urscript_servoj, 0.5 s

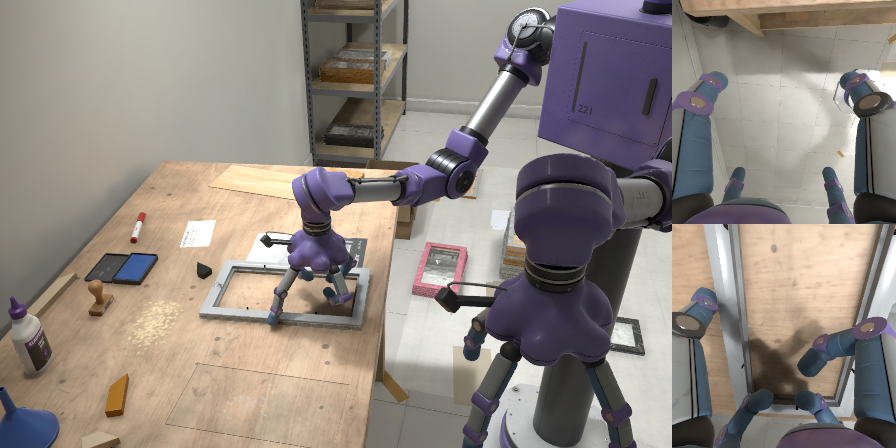R joints 37 2 71 51 -134 -131, 690 -281 15, 4 -1 -100, -100 0 -4, 136, tips 0 -122 173, 35 0 132, 0 34 132, -34 0 132. L joints 82 3 30 55 -146 140, 791 319 290, -2 6 -100, -8 -100 -6, 195, tips 0 110 179, 110 0 179, 0 -110 179, -110 0 179. Camera 1265 559 855, -51 -67 -54, -78 62 -4
servoj([0.6475, 0.0393, 1.2396, 0.8984, -2.3440, -2.2881]) # right
rq_move(77) # right
set_thumb([0.000, -0.122, 0.173]) # right
set_index([0.035, 0.000, 0.132]) # right
set_middle([0.000, 0.034, 0.132]) # right
set_ring([-0.034, 0.000, 0.132]) # right
servoj([1.4226, 0.0608, 0.5153, 0.9676, -2.5518, 2.4392]) # left
rq_move(0) # left
set_thumb([0.000, 0.110, 0.179]) # left
set_index([0.110, 0.000, 0.179]) # left
set_middle([0.000, -0.110, 0.179]) # left
set_ring([-0.110, 0.000, 0.179]) # left

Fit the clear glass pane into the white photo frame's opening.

servoj([0.5833, 0.0933, 1.3692, 1.0490, -2.4818, -2.1946]) # right
rq_move(97) # right
set_thumb([0.000, -0.108, 0.181]) # right
servoj([1.4231, 0.0606, 0.5138, 0.9652, -2.5496, 2.4373]) # left
